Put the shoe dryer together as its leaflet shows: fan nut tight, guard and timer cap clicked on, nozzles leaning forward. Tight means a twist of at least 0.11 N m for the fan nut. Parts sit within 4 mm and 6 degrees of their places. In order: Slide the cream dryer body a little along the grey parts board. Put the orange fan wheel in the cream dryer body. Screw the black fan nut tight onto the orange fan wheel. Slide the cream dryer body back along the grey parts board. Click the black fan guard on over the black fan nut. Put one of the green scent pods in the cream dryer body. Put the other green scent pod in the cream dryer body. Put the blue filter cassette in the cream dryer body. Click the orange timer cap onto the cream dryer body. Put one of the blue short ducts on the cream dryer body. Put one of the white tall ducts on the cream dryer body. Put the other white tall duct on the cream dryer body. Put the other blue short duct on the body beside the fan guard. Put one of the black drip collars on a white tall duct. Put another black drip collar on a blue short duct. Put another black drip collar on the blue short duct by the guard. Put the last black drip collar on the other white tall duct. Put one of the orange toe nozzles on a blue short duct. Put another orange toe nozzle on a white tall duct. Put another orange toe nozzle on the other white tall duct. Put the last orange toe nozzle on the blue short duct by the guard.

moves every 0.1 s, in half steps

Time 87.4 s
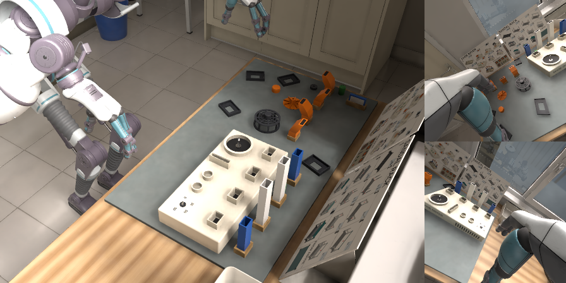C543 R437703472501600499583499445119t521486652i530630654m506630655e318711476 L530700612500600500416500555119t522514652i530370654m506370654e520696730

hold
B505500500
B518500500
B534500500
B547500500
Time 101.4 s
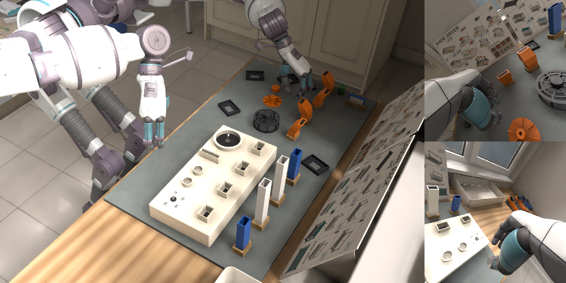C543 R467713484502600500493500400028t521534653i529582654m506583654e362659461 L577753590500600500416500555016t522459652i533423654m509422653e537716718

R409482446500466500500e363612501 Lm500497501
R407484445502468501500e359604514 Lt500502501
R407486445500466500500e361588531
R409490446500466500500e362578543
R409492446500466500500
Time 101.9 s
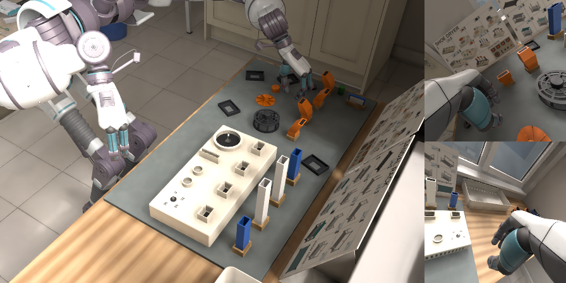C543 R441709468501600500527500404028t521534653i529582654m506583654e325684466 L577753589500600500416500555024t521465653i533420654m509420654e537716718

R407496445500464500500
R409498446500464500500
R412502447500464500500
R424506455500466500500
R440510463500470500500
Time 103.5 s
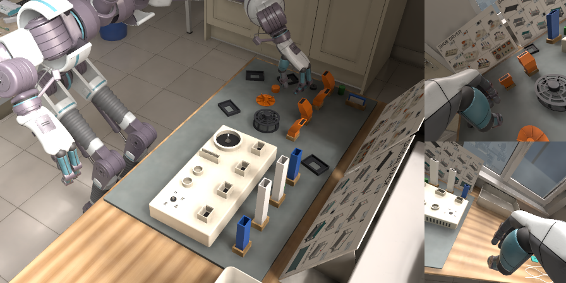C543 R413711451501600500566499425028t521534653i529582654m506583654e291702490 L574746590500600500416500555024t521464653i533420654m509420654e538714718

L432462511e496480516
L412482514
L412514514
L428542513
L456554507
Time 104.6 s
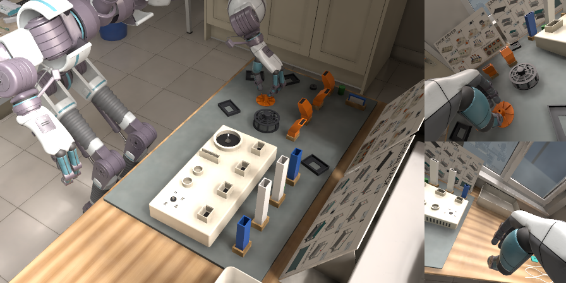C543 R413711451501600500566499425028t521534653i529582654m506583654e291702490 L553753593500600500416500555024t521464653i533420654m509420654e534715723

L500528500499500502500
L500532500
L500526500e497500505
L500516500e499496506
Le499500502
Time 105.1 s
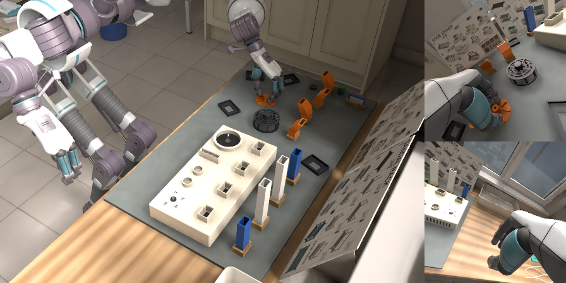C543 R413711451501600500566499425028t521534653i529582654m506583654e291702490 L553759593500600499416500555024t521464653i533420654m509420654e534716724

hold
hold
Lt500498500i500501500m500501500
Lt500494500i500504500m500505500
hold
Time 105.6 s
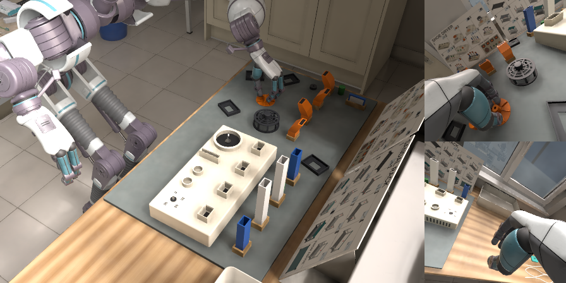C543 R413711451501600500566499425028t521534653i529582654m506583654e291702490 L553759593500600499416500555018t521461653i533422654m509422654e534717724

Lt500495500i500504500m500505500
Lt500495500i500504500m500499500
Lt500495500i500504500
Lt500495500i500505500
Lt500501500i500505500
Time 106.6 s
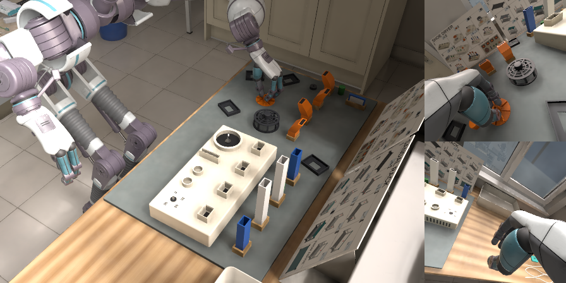C543 R412711451501600500566499425028t521534653i529582654m506583654e291702490 L553759593500600499416500555007t521454653i534427655m509426654e534717724

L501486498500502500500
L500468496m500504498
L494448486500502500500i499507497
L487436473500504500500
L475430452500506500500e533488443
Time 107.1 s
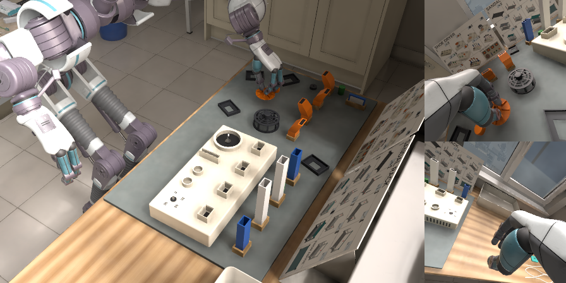C543 R413711451501600500566499425028t521534653i529582654m506583654e291702490 L551748590500600499418501557006t521453652i534428654m509426653e536715721

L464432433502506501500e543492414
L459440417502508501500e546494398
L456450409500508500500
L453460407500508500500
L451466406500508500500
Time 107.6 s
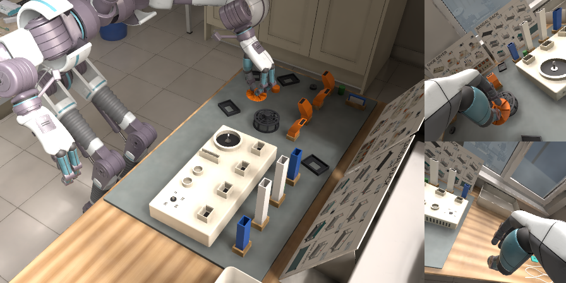C543 R413711451501600500566500425028t521534653i529582654m506583654e291702490 L539734567499600499422500563006t521453652i534428654m509426653e547714695

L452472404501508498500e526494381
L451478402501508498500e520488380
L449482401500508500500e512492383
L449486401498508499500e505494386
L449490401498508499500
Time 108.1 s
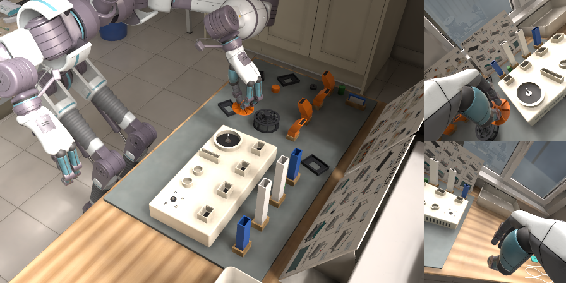C543 R413711451501600500566500425028t521534653i529582654m506583654e291702490 L527729542500600500427500568005t521453652i534428654m509426653e551712664

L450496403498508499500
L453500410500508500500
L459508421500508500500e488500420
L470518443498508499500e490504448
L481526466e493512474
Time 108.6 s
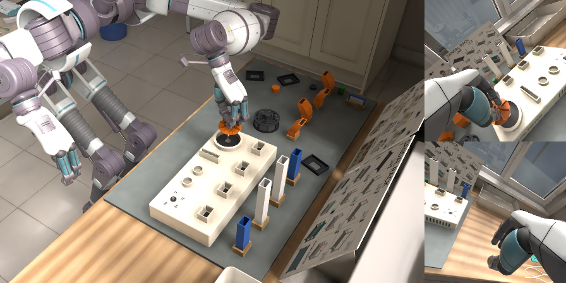C543 R413711451501600500566500425028t521534653i529582654m506583654e291702490 L516731522500600500431500573005t521453652i534427654m509426653e549712640

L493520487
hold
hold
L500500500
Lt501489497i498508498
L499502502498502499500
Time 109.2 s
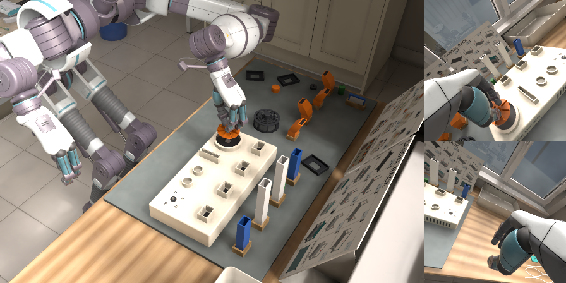C543 R413711451501600500566499425028t521534653i529582654m506583654e291702490 L516733521500600500431501573006t521453652i534427654m509426653e548713639

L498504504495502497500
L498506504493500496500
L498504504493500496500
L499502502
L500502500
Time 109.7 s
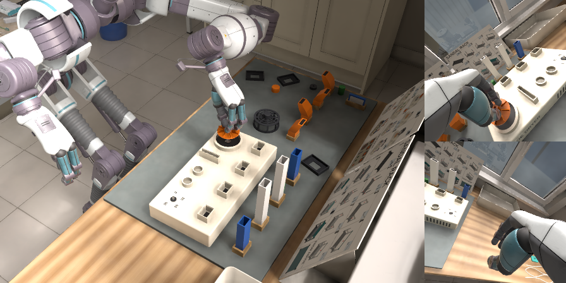C543 R413711451501600500566499425028t521534653i529582654m506583654e291702490 L516734521503600495432506573006t521453653i534428655m509426653e548715642

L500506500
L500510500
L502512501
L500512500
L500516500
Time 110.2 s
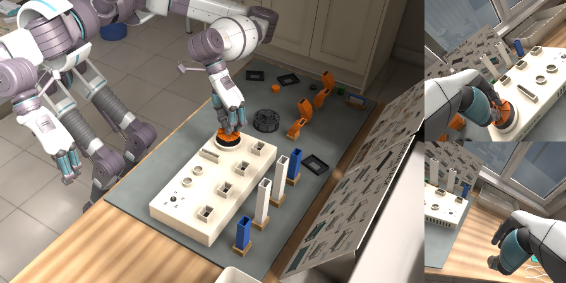C543 R413711451501600500566499425028t521534653i529582654m506583654e291702490 L516736521503600495432506573006t521453653i534428655m509426653e548717642

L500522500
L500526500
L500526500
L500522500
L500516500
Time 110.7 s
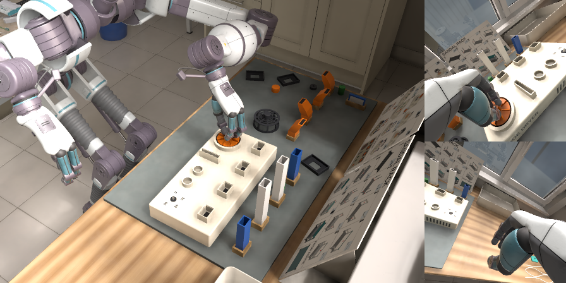C543 R413711451501600500566499425028t521534653i529582654m506583654e291702490 L516742521503600495432506573006t521453653i534428655m509426653e547720643

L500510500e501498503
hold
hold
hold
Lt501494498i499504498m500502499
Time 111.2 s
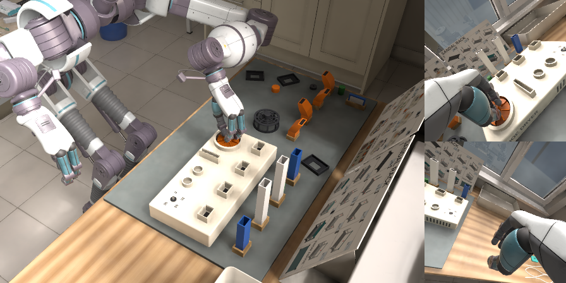C543 R413711451501600500566499425028t521534653i529582654m506583654e291702490 L516743521503600495432506573006t521453653i534428655m509426653e548720643

L500498500t501500500i500501500m500501500
Lt500501500i500499500m500499500
hold
Lt500501500i500499500m500499500
Li500499500m500498500
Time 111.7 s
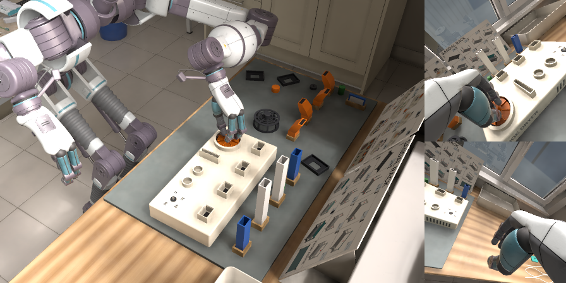C543 R413711451501600500566499425028t521534653i529582654m506583654e291702490 L516743521503600495432506573009t521455653i534426655m509424654e548720643

Lt500505500i500495500m500494500
L500498500t500510500i499491499m500489500
L499488502t500513500i499489500m500488501
L499474502500498500500t500510500m500492501
L501454503500494500500t500506500i500497500m500498500
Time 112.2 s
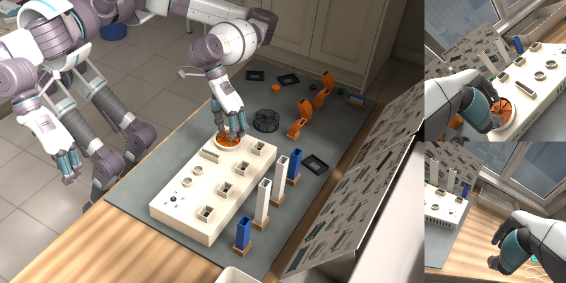C543 R413711451501600500566499425028t521534653i529582654m506583654e291702490 L516740522503600495431506572035t521468653i533414655m509411654e548719643

L504436506500490500500m500501500
L514422516500480500500m500502500e505452485
L525418526502470501500m500502500e506440487
L534422535503464499500e511418501
L539434542503462499500e513398518
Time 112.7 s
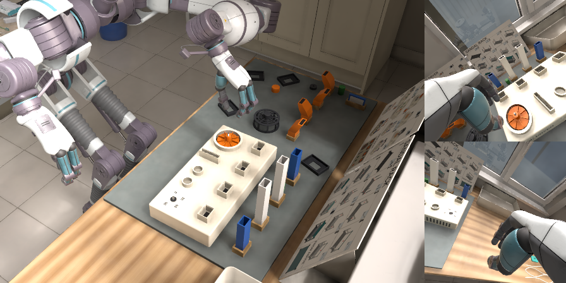C543 R413711451501600500566499425028t521534653i529582654m506583654e291702490 L520722527503600496419505558035t521470653i533415654m509414654e549706641

L547444548502460501500e511388532
L551452550502460501500e507396539
L552460553502462501500e501400543
L551468555502462501500e497406546
L553472555502462501500e496410549
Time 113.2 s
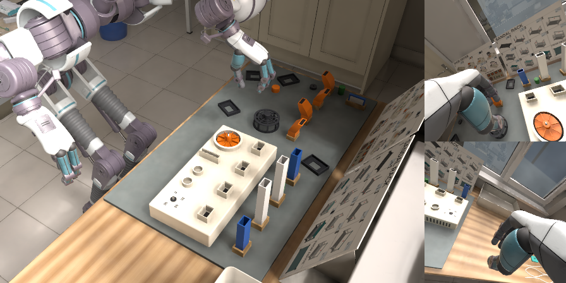C543 R413711451501600500566499425028t521534653i529582654m506583654e291702490 L533710540504600498404504526035t521470653i533415654m509414654e551679651

L553476555502462501500e491420545
L555480556502462501500e487420545
L556482557500462500500e484424546
L555490559502462501500e481428542
L556490557502460501500e481436538
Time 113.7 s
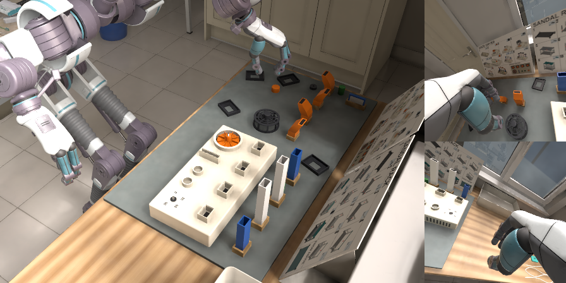C543 R413711451501600500566499425028t521534653i529582654m506583654e291702490 L548705557503600499401503488035t521470653i533415654m509414654e548660664

L556494557500462500500e486458533
L556498557500462500500e490474533
L557502560502462501500e489474530
L555506559502462501500e493484528
L555508559502462501500e498500526
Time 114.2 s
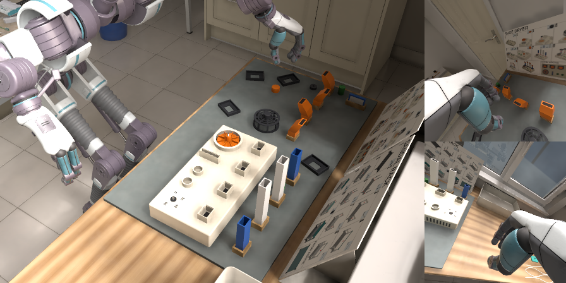C543 R413711451501600500566499425028t521534653i529582654m506583654e291702490 L563705572502600500411502455035t521470653i533415654m509414654e545652673

L556514557500462500500e502512523
L556518557501462498500e496494522
L555522559502462501500e494490521
L554522558502462501500e497498519
L554530558500462500500e503514517
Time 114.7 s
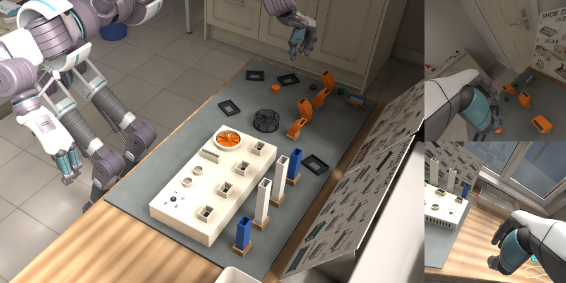C543 R412711451501600500566499425028t521534653i529582654m506583654e291702490 L577711587501600501431501427035t521470653i533415654m509414654e544652679

L555534556501462498500e504516515
L553542555500462500500e499502511
L552548553500462500500e500504509
L550552552500462500500e504518509
L548566551500462500500e511536505
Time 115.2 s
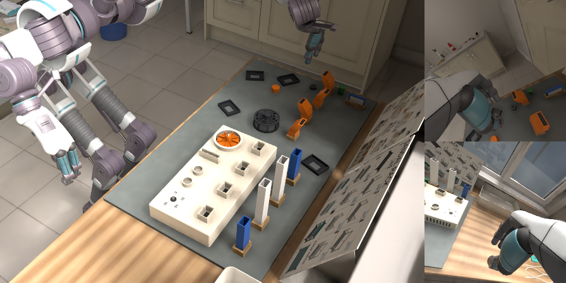C543 R412711451501600500566499425028t521534653i529582654m506583654e291702490 L589721600500600500457500410035t521470653i533415654m509414654e545655683

L547576550500462500500e511538505
L540588545500464500500
L534594535500468500500
L523594525501474498500
L514586516501480498500e511538487
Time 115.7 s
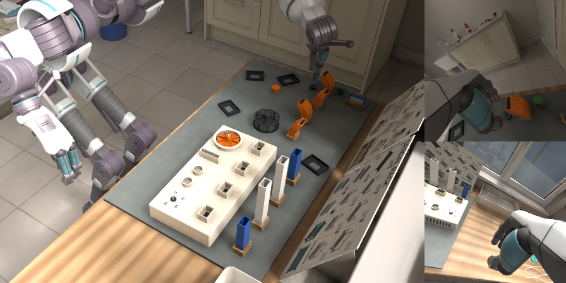C543 R413711451501600500566499425028t521534653i529582654m506583654e291702490 L599744610500600500486500401035t521470653i533415654m509414654e548668683

L507568508498486499500
L503552504498490499500
L500528500
hold
hold
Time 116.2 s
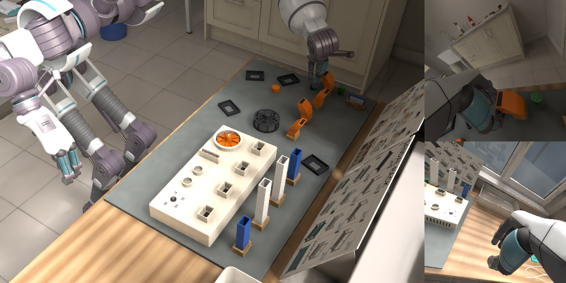C543 R413711451501600500566499425028t521534653i529582654m506583654e291702490 L600755611500600499494499400035t521470653i533415654m509414654e550673681

hold
L499514497
L498528495502500501500
L498534495
L499526497
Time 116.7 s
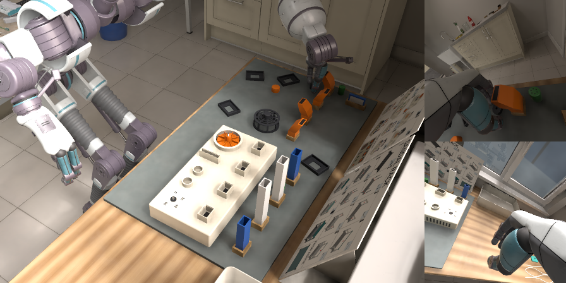C543 R413711451501600500566499425028t521534653i529582654m506583654e291702490 L600760610500600500494500400035t521470653i533415654m509414654e550675679

L500514500
hold
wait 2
Lt500499500i500501500m500501500
Lt500495500i500504500m500505500
hold
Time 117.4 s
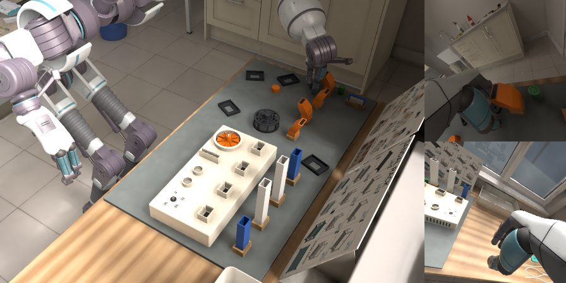C543 R413711451501600500566499425028t521534653i529582654m506583654e291702490 L600761610500600500494500400033t521469653i533416654m509415654e550676679

Lt500495500i500504500m500505500
Lt500495500i500504500m500505500
Lt500494500i500504500
L501504503t500494499i500504500m500505500
Lt500492499i500504500m500505500
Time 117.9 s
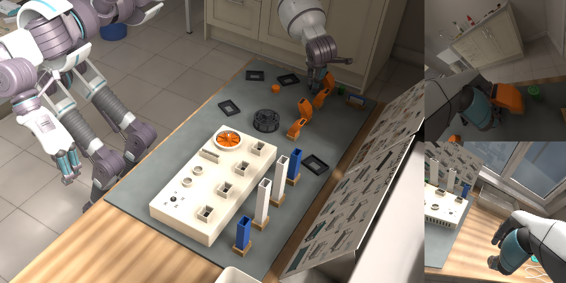C543 R412711451501600500566499425028t521534653i529582654m506583654e291702490 L600761610500600500494500400022t521465654i533422655m509423654e550676679

Li500505500
Lt500495499i500501500m500501500
Lt501488497i500503499m500503498
L501504503t502482495i499506498m500506497
L501502503t502480494i499508497m500507496
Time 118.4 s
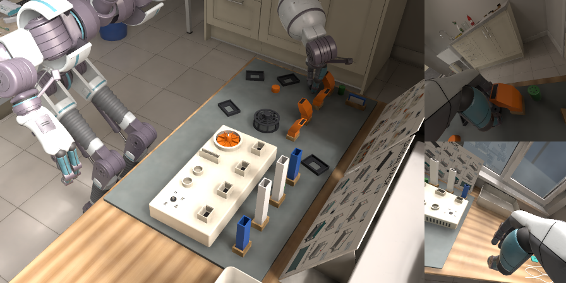C543 R413711451501600500566499425028t521534653i529582654m506583654e291702490 L600761610500600500494500400018t522463653i534424655m509425654e550676679

L501488503t502480495i499509497m500508497e498490499
L500470500501502498500t501481495e496480503
L497446496501504498500t501482495i498509497e494468504
L493430492500506500500m499509497
L484414483500510500500
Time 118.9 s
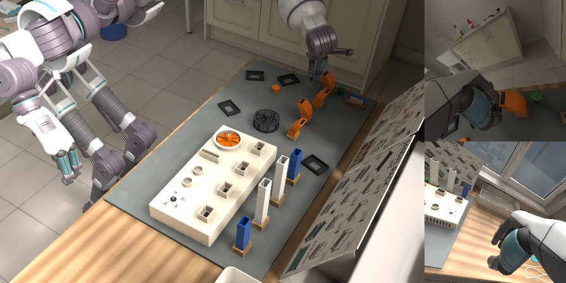C543 R413711451501600500566499425028t521534653i529582654m506583654e291703490 L599750609500600500491500400017t522462653i534424655m509425654e549671680

L477404475500512500500e488440492
L466406465502514501500e484426483
L458410454502516501500e485434477
L451424446502518501500e487452476
L445430439499518502500e490460470
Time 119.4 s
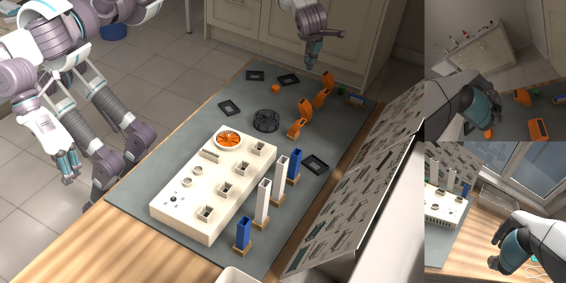C543 R412711451501600500566500425028t521534653i529582654m506583654e291702490 L589727598501600500476501403017t522462653i534424654m508425655e546656677

L441440435499520502500e490462466
L436446432500522500500e491466460
L431456428500522500500e491470455
L430464425499520502500e490472453
R500500500 L429470422501522503500e489474445
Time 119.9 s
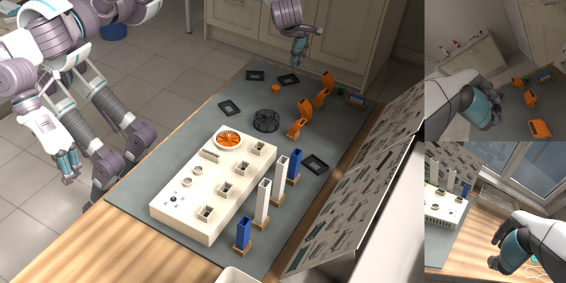C543 R413711451501600500566500425028t521534653i529582654m506583654e291702490 L571714580501600500459500409017t522462653i534424654m508425655e543647667

L428476424501522503500e490478444
L427482423500522500500e481464439
L427488423500522500500e472452435
L426494420499522502500e474462431
L426496420499522502500e479478434
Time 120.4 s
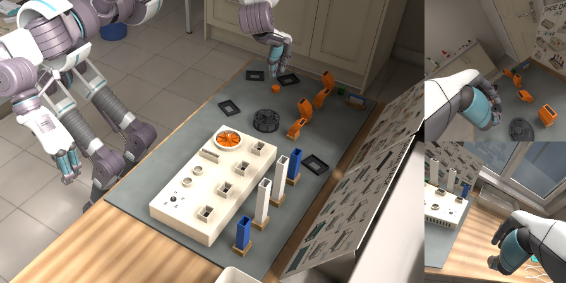C543 R412711451501600500566499425028t521534653i529582654m506583654e291702490 L554711562501600501443501418017t522462653i534424654m508425655e538638650

L427504421499522502500e482490433
L427510421499522502500e483496431
L427514421497524501500e482500428
L427518421498524499500e480502428
L428528424500522500500e479506429
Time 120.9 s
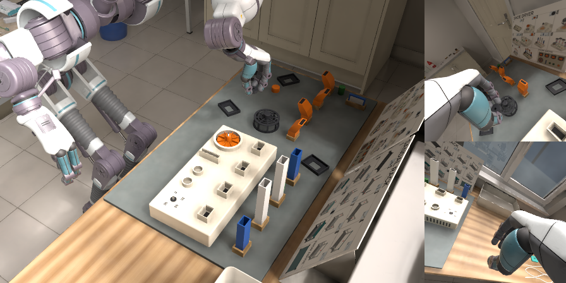C543 R413711451501600500566499425028t521534653i529582654m506583654e291702490 L533714539501600501426501433017t522462653i534424654m508425655e533636631

L428534424499522502500t500483495
L433544428499524502500
L439552434497524501500
L451560446497520501500e486526444
L462564461498518499500e489526454
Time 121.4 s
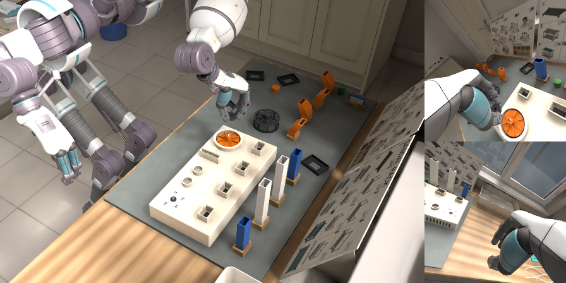C543 R413711451501600500566499425028t521534653i529582654m506583654e291702490 L518726523500600500415500448017t522462653i534424654m508425655e528642613

L478558478500512500500e496524471
L491548491499508502500
L498528499
hold
L500500500498500499500
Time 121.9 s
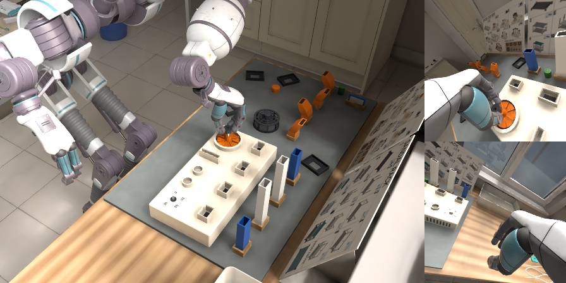C543 R413711451501600500566499425028t521534653i529582654m506583654e291702490 L515736520500600500412500453017t522462653i534424654m508425655e528646609

hold
hold
L502498496503500499500
L503498495505500498500
L503502495
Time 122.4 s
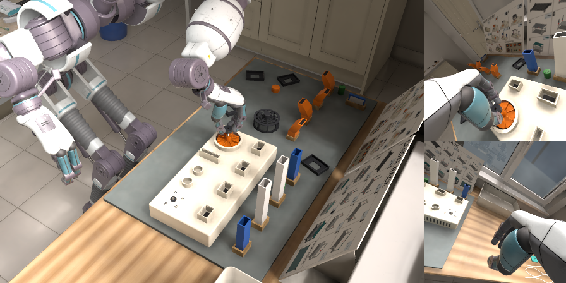C543 R413711451501600500566499425028t521534653i529582654m506583654e291702490 L516735519501600502411502454017t522462653i534424654m508425655e527646607

L501506498
L502510501
L502512501t499483495m500509496
L500512500
L500508500500502500500
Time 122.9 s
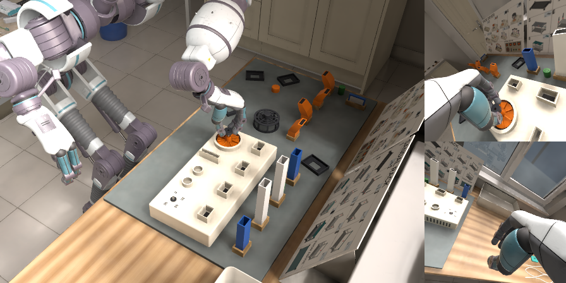C543 R413711451501600500566499425028t521534653i529582654m506583654e291702490 L516737519501600502412502453017t522462653i534424654m509425654e527648606

L500506500500516500500
L500506500502530501500
L497506501500538500500e509492522
L497506501500538500500
L497506501499540502500
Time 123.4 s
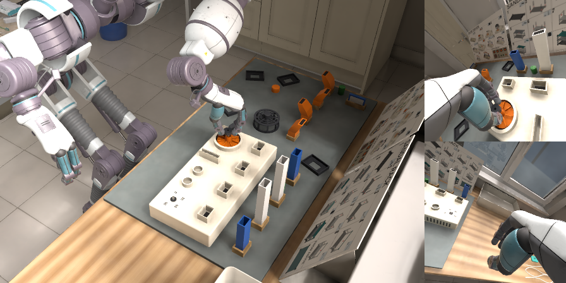C543 R412711451501600500566499425028t521534653i529582654m506583654e291702490 L516737519502600502402502479016t521462653i534424654m509426654e529646611

L499506502499540502500
L502506501500540500500e524512537
L500504500500540500500m500506498e530528538
L499504502499540502500
L499504502499536502500
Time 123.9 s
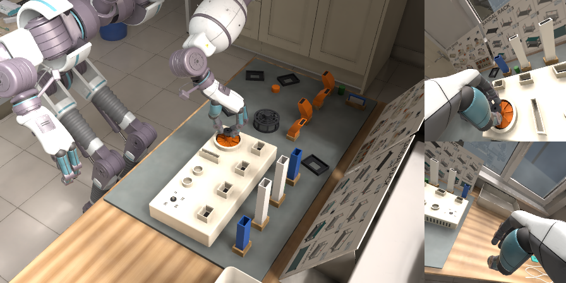C543 R413711451501600500566499425028t521534653i529582654m506583654e291702490 L515738519502600502401502511016t520462653i534424654m508427654e535649620

L499504502500524500500
hold
hold
hold
L502490501496500498500
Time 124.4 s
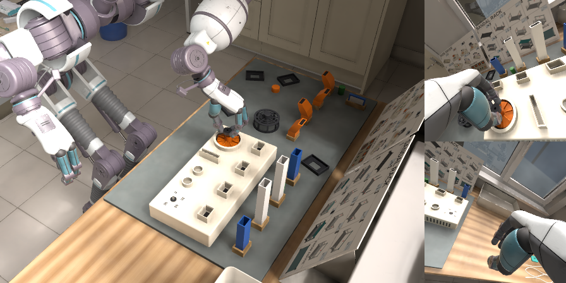C543 R412711451501600500566499425028t521534653i529582654m506583654e291702490 L515738520503600502402502521016t520462653i534424654m508426654e537650623

L503480504492500494500
L503482504
L501492503
hold
Lt502483495i498509497
